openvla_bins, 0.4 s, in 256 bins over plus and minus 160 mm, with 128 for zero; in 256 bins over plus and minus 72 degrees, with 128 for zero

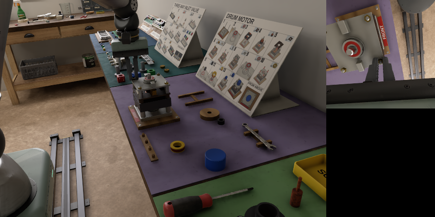R -98 -108 888, 7 88 46, -99 12 -9, 9. Camera 442, -7 -89 -46

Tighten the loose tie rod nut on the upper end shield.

128 128 128 134 201 166 0
